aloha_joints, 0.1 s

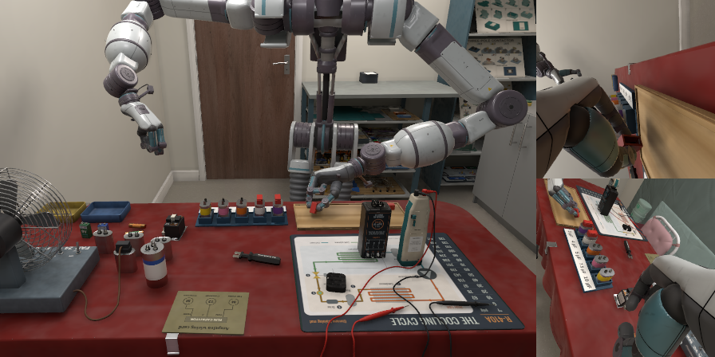R joints 60 103 -84 115 128 -34 -74, 375 -526 196, 1 -1 -100, 57 82 0, 10, tips 24 37 133, 26 80 136, 8 54 93. L joints 23 54 -76 124 -44 -14 6, 352 3 49, 81 -31 -50, 30 95 -10, 3, tips 21 -41 153, 24 -74 154, 9 -56 78. Torso joints 554. Base. Camera 1438 65 600, -90 -18 -39, -19 98 -1
[0.401, 0.939, -1.335, 2.170, -0.765, -0.248, 0.112, 0.03, 0.021, -0.041, 0.153, 0.024, -0.074, 0.154, 0.009, -0.056, 0.078, 1.039, 1.801, -1.460, 2.000, 2.230, -0.599, -1.296, 0.08, 0.024, 0.037, 0.133, 0.026, 0.080, 0.136, 0.008, 0.054, 0.093, 0.554, 0.000, 0.000, 0.000]

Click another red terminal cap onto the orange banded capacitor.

[0.368, 0.926, -1.307, 2.150, -0.785, -0.234, 0.116, 0.00, 0.024, -0.053, 0.150, 0.026, -0.062, 0.151, 0.009, -0.056, 0.078, 1.036, 1.798, -1.461, 1.998, 2.227, -0.600, -1.293, 0.08, 0.024, 0.037, 0.133, 0.026, 0.079, 0.136, 0.008, 0.054, 0.092, 0.555, 0.000, 0.000, 0.000]
